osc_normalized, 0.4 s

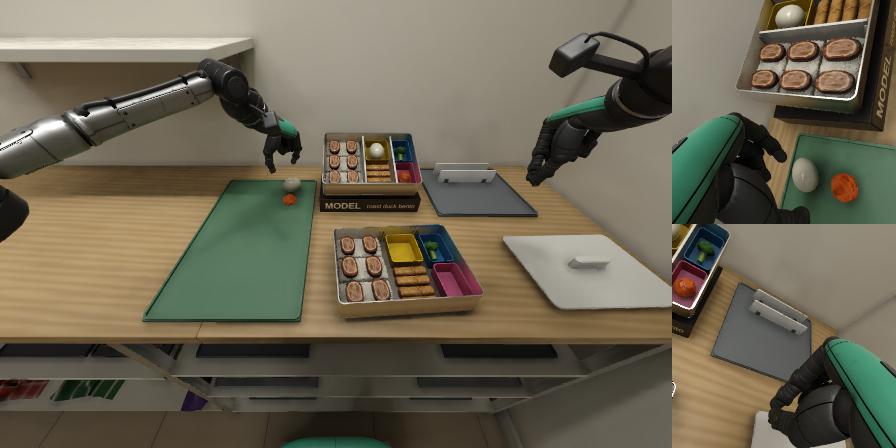R 490 -339 203, 0 0 -100, 96 -27 0, 0, tips 14 38 124, 18 49 125, 6 44 71, -10 41 64, -22 39 57. L 675 128 129, 15 16 -98, -72 69 1, 32, tips 15 -15 124, 15 -79 125, 6 -44 74, -10 -40 66, -21 -39 59. Base. Head 0 34. Camera 154 0 399, 74 -1 -67, -1 -100 0

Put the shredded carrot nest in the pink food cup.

[0.000, 0.000, 0.000, 0.000, 0.000, 0.000, 0.99, 0.000, 0.000, 0.000, 0.000, 0.000, 0.000, 0.000, 0.000, 0.000, 0.000, 0.000, 0.000, 0.000, 0.000, 0.000, 0.002, 0.003, -0.225, 0.022, -0.013, 0.092, 0.33, 0.000, 0.000, 0.000, 0.000, 0.000, 0.000, 0.000, 0.000, 0.000, 0.000, 0.000, 0.000, 0.000, 0.000, 0.000, 0.000, 0.000, 0.000, 0.000, 0.000]
